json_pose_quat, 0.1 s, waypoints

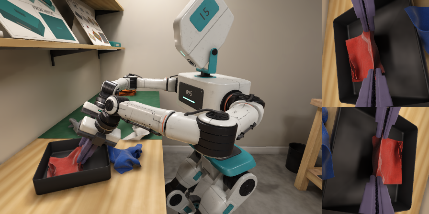R 608 -54 64, 51 27 -82, 86 -3 52, 2. L 612 61 65, 48 -31 -82, -86 2 -51, 4. Base. Camera 568 671 443, -37 -88 -31, -92 38 2
{"right": {"position": [0.608, -0.054, 0.064], "rotation": [0.095, 0.658, 0.691, 0.284], "gripper": 0.002}, "left": {"position": [0.612, 0.061, 0.065], "rotation": [0.079, -0.636, 0.711, -0.290], "gripper": 0.004}, "base": [0.000, 0.000, 0.000]}

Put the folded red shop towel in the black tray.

{"right": {"position": [0.595, -0.053, 0.051], "rotation": [0.081, 0.663, 0.692, 0.274], "gripper": 0.000}, "left": {"position": [0.598, 0.060, 0.052], "rotation": [0.065, -0.641, 0.712, -0.281], "gripper": 0.006}, "base": [0.000, 0.000, 0.001]}
